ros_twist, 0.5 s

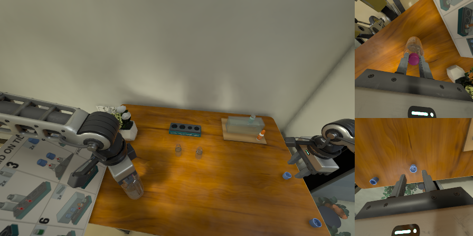R 384 -411 72, 0 0 -100, 100 1 0, 42. L 295 169 143, 0 0 -100, 74 68 0, 27. Base. Camera 121 5 568, 71 4 -70, 6 -100 0

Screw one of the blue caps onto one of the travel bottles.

right_twist: {linear: {x: 0.000, y: 0.000, z: 0.000}, angular: {x: 0.00, y: 0.00, z: 0.00}}
right_gripper: {position: 0.042}
left_twist: {linear: {x: 0.000, y: 0.000, z: -0.001}, angular: {x: 0.00, y: 0.00, z: 0.00}}
left_gripper: {position: 0.047}
cmd_vel: {linear: {x: 0.000, y: 0.000}, angular: {z: 0.000}}
